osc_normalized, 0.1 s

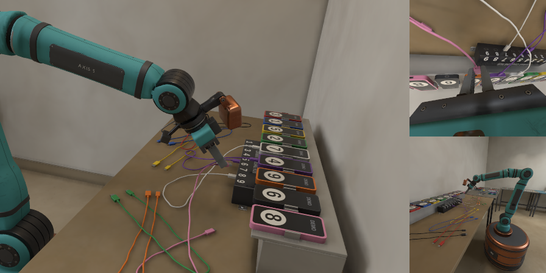R 612 -44 140, 59 10 -80, -17 99 -1, 15. Camera 495 -807 513, 8 92 -37, 99 -5 10

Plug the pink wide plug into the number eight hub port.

[0.002, 0.130, -0.027, 0.004, -0.011, -0.087, 0.99]
